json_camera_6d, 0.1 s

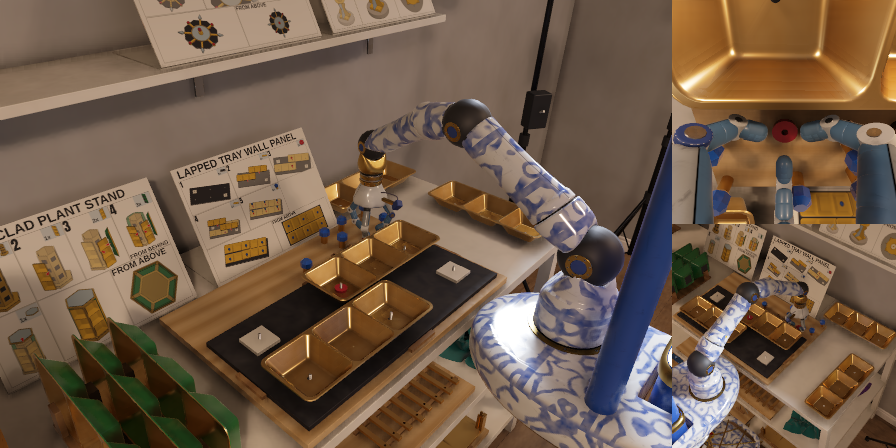R 88 21 1495, -1 87 50, -96 13 -25, 37, tips 0 -27 133, 23 13 133, -23 13 133. Base. Camera 810, 1 -87 -50
{"arm": {"position": [0.088, 0.021, 1.495], "rotation": [0.283, 0.481, -0.829, -0.959, 0.131, -0.252], "gripper": 0.037, "thumb": [0.000, -0.027, 0.133], "index": [0.023, 0.013, 0.133], "middle": [-0.023, 0.013, 0.133]}, "base": [0.000, 0.000, 0.000]}

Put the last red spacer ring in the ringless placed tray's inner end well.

{"arm": {"position": [0.087, 0.032, 1.501], "rotation": [0.283, 0.482, -0.829, -0.959, 0.130, -0.252], "gripper": 0.040, "thumb": [0.000, -0.027, 0.133], "index": [0.024, 0.014, 0.133], "middle": [-0.024, 0.014, 0.133]}, "base": [0.000, 0.000, 0.000]}
